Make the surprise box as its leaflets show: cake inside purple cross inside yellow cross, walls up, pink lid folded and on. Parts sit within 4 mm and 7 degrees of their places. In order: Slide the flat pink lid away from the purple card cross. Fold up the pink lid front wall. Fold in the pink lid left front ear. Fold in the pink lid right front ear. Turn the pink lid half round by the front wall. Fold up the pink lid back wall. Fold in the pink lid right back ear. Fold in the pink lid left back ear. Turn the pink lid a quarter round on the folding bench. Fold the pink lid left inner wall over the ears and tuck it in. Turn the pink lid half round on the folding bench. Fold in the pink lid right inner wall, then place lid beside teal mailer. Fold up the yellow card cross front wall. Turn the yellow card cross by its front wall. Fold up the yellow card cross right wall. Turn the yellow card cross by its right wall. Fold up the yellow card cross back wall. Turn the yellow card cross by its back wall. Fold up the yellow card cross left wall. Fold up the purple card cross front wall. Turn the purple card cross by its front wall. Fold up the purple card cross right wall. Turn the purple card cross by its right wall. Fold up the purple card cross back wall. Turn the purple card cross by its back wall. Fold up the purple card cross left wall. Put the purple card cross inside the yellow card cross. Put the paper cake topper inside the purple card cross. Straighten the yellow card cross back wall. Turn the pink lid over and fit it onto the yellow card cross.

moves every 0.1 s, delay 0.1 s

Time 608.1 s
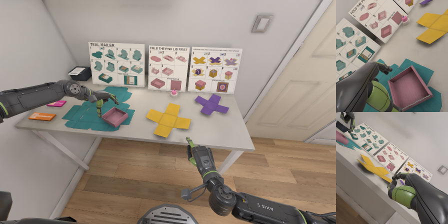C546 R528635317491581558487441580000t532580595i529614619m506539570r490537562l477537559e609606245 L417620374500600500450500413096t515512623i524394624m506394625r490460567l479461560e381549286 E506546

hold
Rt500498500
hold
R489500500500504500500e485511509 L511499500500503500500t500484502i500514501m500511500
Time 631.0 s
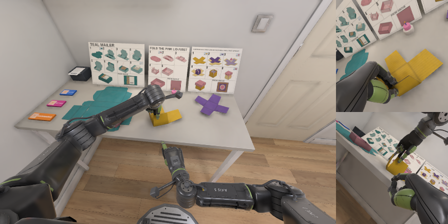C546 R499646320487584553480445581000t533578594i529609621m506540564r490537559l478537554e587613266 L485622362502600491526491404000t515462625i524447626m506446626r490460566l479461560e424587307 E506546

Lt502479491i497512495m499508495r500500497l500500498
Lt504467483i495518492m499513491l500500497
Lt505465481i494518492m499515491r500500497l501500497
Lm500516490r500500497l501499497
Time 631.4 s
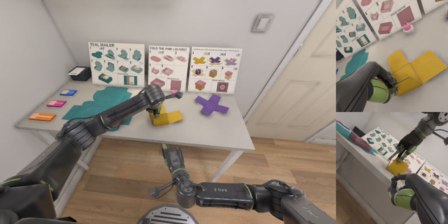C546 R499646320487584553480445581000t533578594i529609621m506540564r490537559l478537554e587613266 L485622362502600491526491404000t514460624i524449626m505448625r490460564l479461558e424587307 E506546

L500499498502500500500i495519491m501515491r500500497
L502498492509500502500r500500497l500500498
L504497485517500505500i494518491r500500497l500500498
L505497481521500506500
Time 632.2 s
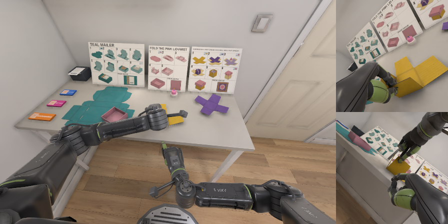C546 R498645320488584553482445582000t533578594i528609621m506540564r490537559l478537554e585613266 L485620356496597524516524404000t515459624i524450626m508448625r490459558l479460553e416589303 E506546

L480500506499537500500e446476476
L482498509499537500500e456472479
L486498511499537499500t506466481r500499499l500499499e467471485
L489498512500532499500e479474492
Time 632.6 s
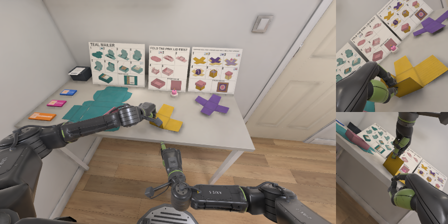C546 R498646319490584554485445583000t533578594i528609621m506540564r490537559l478537554e583615266 L478621359507597522464523409000t515459624i523450626m508448625r490458557l478459552e395580295 E506546

L491496513500526499500
L493496512500523499500
R501499499 L494498512500522499500
L496498512501522499500
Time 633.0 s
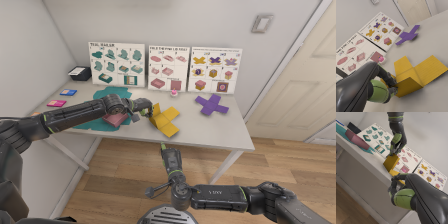C546 R497646319490584554485445583000t533578594i528609621m506540564r490537559l478537554e583615266 L474621363516597516430523432000t515459624i524450626m508448625r490458556l478458551e390570293 E506546

L498497512501522500500e512508509
L499498514500524500500e520521511
L500499516500530500500m497516490e533524519
L502499515499529499500
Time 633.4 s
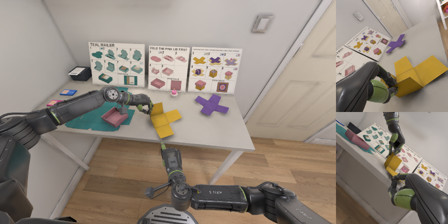C546 R498646319490584554485445583000t533578594i528609621m506540564r490537559l478537554e583615265 L473621369521597510412523458000t515459624i524450626m508448625r490458556l478458551e395572298 E506546

L502499512495516498500
L500499509491505498500
L498499507490500499500
L499500505492500499500
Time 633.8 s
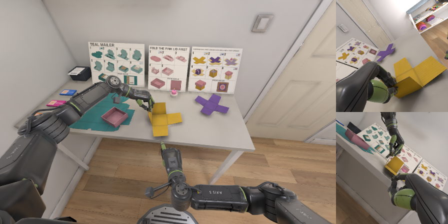C546 R497645319490584554485445583000t533578594i528609621m506540564r490537559l478537554e583615265 L473621374525597497405524482000t514459624i523450626m505448625r490458556l478458551e409576306 E506546

L499500502496500500500
L500499500
hold
hold
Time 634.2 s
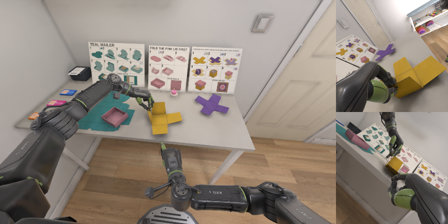C546 R497645319490584554485445583000t533578594i528609621m506540564r490537559l478537554e583615265 L472621376526596489405524480000t514459624i523450626m505448625r490458556l478458551e413575308 E506546

hold
hold
R501499500
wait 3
R486500517498505500500
R473500531497508499500 L501499498501500500500
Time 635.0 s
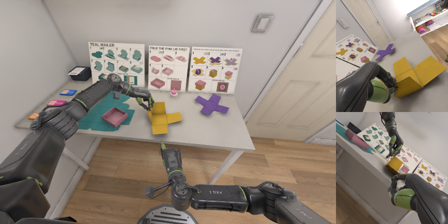C546 R497646320491584553486446583000t533578594i528609621m506540564r490537559l478537554e583615265 L472621376526596490405524480000t514459624i523450626m505448625r490458556l478458551e413575309 E506546

R478499523497506499500e468501515 L501503494506500501500
R492497508499502500500 L501507490512500501500
R500486505502500500500 L498507490510500498500t507467482m500515491
R500474511504500501500 L496506494504500494500
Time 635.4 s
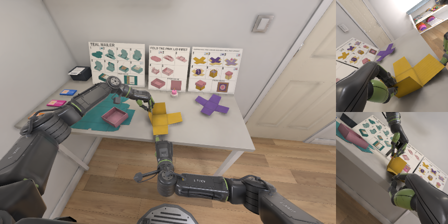C546 R490645329495586551492448585000t533578594i528609621m506540564r490537559l478537554e571616271 L473622374526597500405526482000t514459624i523449626m505448624r490458556l478458551e409576305 E506546

R499471521502500501500 L497505498500500495500
R498474529499500500500e495486521
R497483533497500499500e493485522 L500504498500500500500
R497494534496500499500e492487517
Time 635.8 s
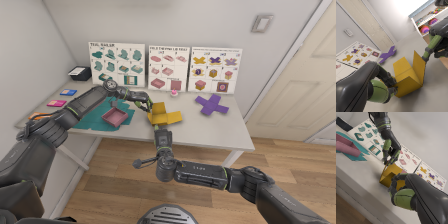C546 R489634339495585553492447585000t533578594i528609622m506540564r490537559l478537554e570612277 L472622374532595502407532482000t515459624i523449626m505448625r490458556l478458551e406579303 E506546

R498504530495500500500i501501500e492490512
R499510524494500500500
R499512517494500500500
R500512511495500500500i500501500
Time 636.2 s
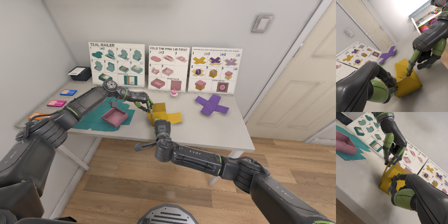C546 R488637351496589545492455589000t533578594i529610621m506540564r490537559l478537554e566608283 L471622374532595502407532482000t514459624i523449626m505448625r490458556l478458551e405579303 E506546

R500512506i500501499
R500513503
R500512502
R500510502i499498501 L502503498
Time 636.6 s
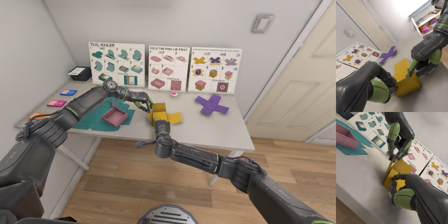C546 R488642354496591542492458590000t533578594i529612620m506540564r490537559l478537554e564608283 L472622374532595502407532482000t514459624i523449626m505448625r490458556l478458551e405579303 E506546

R501508501 L505500498499501505500
R501505500i499497501 L507497499499501508500t505474488i496515494m500512494
R502503500i500496501 L506497499t502491497i499505498m500504498
R502502500499500499500 L503498498500500502500t500501500i500499500m499499500
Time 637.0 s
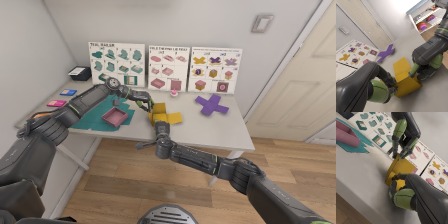C546 R487645355495590543492457590000t533578594i528613620m506540564r490537559l478537554e563609282 L473622374525597501405525483000t515459624i523449626m507448625r490458556l478458551e406577304 E506546

Lt500503500i501494501m499497500
Lt500503499i501493501m500494500
Ri500496502 Lt501511499i502482499m500488500r500500503l501502502
Lt501512499i500482498r500501504l500501503
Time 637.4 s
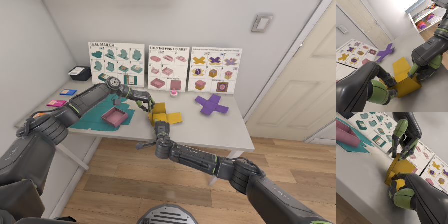C546 R487645355495590543491457590000t533578594i529612620m506540564r490537559l478537554e563609282 L473622373525597501405524483003t514464624i523447626m506444625r490458556l478458551e407577304 E506546

Ri500495502 Lt501507501i499492498m501493501r500502507l501502506
Ri500494503 Li499497500r500501504l500501504
Ri500493503 Lr500500503
L500496500r500500502l500500502
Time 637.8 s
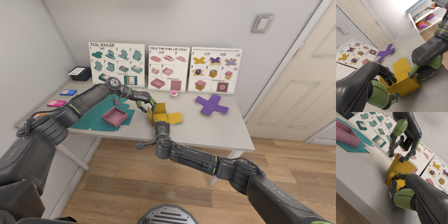C546 R487645355495590543491457590000t533578594i529612620m506540564r490537559l478537554e563609282 L473622373525597501405525483023t515473625i523434625m506435625r490459563l478460556e406577304 E506546

Ri500493503 L497484499r500500502
Ri500492503 L494472498500497501500r500500502
L499477495498486503500r500500502l500500501e480485492
Ri500493502 L506489491496474504500e476484489
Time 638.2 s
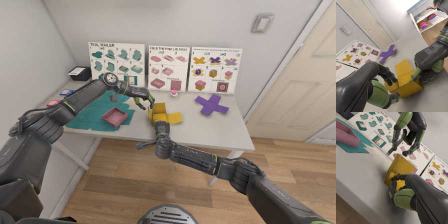C546 R487645355495590543491456590000t533578594i529611621m506540564r490537559l478537554e563609282 L471614373524597502405523478023t515472625i523434626m506434626r490459565l478460558e404574304 E506546

L510495489495470504500r500501501
Ri500493502 L511495489496471504500l501500501
Ri500492503 L511496489496472504500
L510496490495472503500e499497500
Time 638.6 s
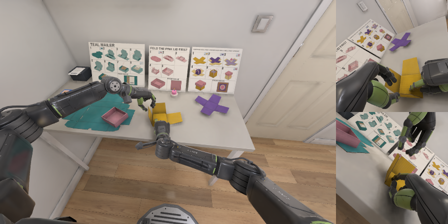C546 R487644355495590543492456590000t533578594i529611621m506540564r490537559l478537554e563609282 L475613369516599504422515440023t515472625i523434626m506434626r490460566l479460559e396567300 E506546

R502498496499500500500 L510496491495470504500e506504504
R502488490501500500500e506498502 L510496491495468505500e511502509
R503481480503500500500e509500498 L511494491496467505500e517499513
R505482468506500500500i499495501e511506491 L511494490496466505500e523499516
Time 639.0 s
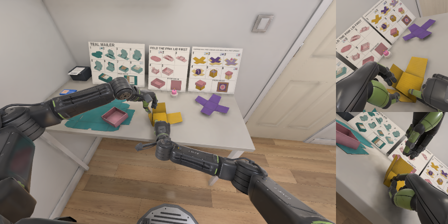C546 R488641352495589545492455589000t533578594i529604624m506540564r490537559l478537554e565609282 L478611365508600502455505411023t515472625i523434626m506434626r490460566l479460559e397566301 E506546

R506492457506500500500i500504498e512512483 L511494489496466505500e528499519
R506503450505500501500i500507498e511515478 L511495489495467505500e533499520
R505510452504500501500e509515477 L509501491496473504500e530501516
R504512461503500500500i500503499e506512480 L504514495498486503500
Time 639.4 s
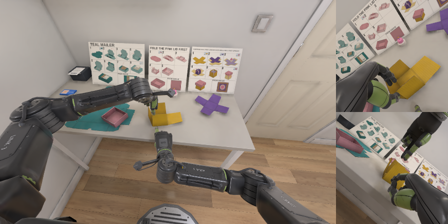C546 R489640334494585552492448585000t533578594i529608622m506540564r490537559l478537554e570613275 L482610361502600498502498400023t515472625i523434626m506434626r490460566l479460559e408566309 E506546

R503511469e504509484 L501518498499496501500
R502510472501500500500e503508485 L499511499
R502508477e503507488
R502504488e501503494
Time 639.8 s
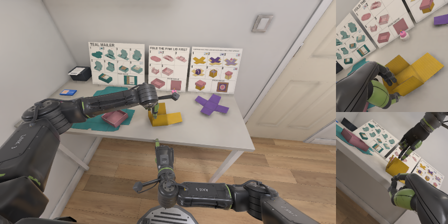C546 R491645320494584554492446584000t533578594i529609622m506540564r490537559l478537554e572618267 L483615360500600497510497401023t515472625i523434626m506434626r490460566l479460559e412568310 E506546

hold
hold
hold
R500499499 L501499499e501506499
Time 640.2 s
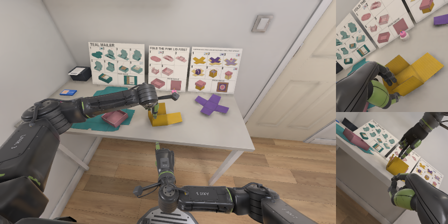C546 R491646319494584554492446584000t533578594i529609622m506540564r490537559l478537554e573619266 L483615360500600497510497401023t515472625i523434626m506434626r490460566l479460559e412568310 E506546

Le504518497
L501499499e507527495
Le507529493
Le509529492
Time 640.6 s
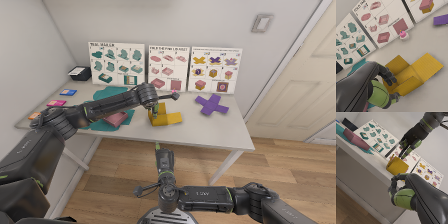C546 R491645319494584554492446584000t533578594i529609622m506540564r490537559l478537554e573619266 L483615360500600497510497401023t515472625i523434626m506434626r490460566l479460559e413575309 E506546

Le511529492
Le513529491
L500499499e514527491
Le511519493
